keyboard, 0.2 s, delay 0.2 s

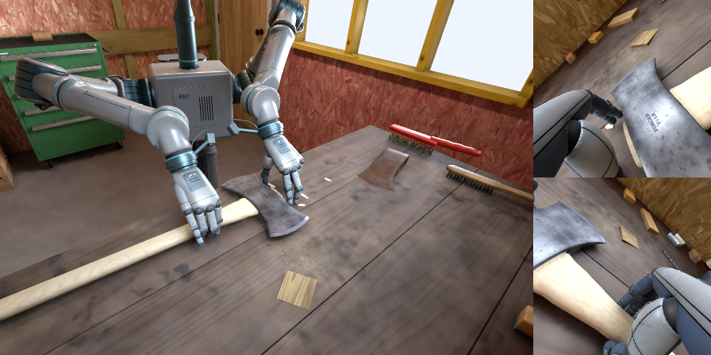R -109 452 464, 0 100 0, 62 0 -78, 35, tips 12 18 122, 22 69 123, 5 67 123, -12 67 120, -28 98 101. L 48 442 586, -1 100 1, -64 -2 77, 89, tips 14 4 122, 22 -100 120, 6 -101 123, -8 -31 77, -18 -32 69. Camera 1437, 2 57 82, 100 -4 0

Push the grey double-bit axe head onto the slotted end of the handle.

R> a4 s4 x15 index 0 -1 -1 little 0 3 -1 L> w1 z2 middle 0 -1 0
